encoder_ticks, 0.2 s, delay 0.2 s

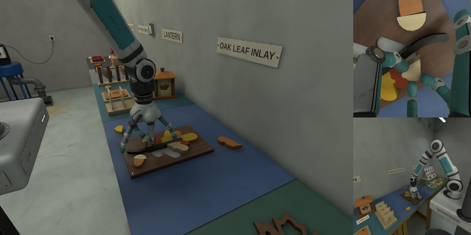R joints -13 24 127 0 29 -76, 460 95 46, 0 0 -100, 1 100 0, 27, tips 0 -21 133, 96 -31 142, 13 17 133, -13 17 133, -93 -30 143. Torso joints 706. Base. Camera 330 -461 439, 35 80 -48, 92 -40 -1
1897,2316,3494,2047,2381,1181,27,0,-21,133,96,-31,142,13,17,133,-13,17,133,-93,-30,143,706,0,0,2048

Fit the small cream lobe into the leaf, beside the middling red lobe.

1899,2319,3493,2047,2379,1179,12,0,-17,130,95,-31,142,11,14,130,-11,14,131,-94,-30,143,706,0,0,2048
